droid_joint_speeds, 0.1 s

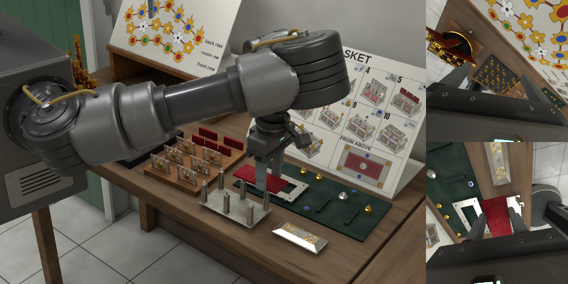R joints 113 40 -118 114 -71 10 59, 486 -291 98, 1 0 -100, -97 -23 0, 49. L joints 143 26 -143 95 -62 44 -173, 535 318 288, 0 0 -100, 64 -77 0, 110. Torso joints 620. Base. Camera -223 -975 788, 54 66 -52, 78 -63 1

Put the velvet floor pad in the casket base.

[-0.02, -0.08, 0.11, 0.38, 0.01, -0.09, 0.46, 0.65, 0.00, 0.00, 0.00, 0.00, 0.00, 0.00, 0.00, 0.00, 0.000, 0.000, 0.000, 0.00]
